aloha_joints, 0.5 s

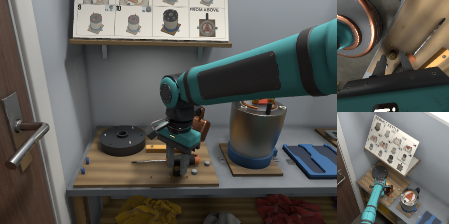R joints -48 -17 131 0 66 76, 321 289 40, 0 0 -100, 47 88 0, 37. Base. Camera -226 185 451, 89 22 -41, 25 -97 3
[-0.839, -0.303, 2.284, -0.003, 1.158, 1.331, 0.34, 0.000, 0.000, 0.000]

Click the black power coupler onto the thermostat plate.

[-0.837, -0.299, 2.289, -0.003, 1.149, 1.329, 0.10, 0.000, 0.000, 0.000]
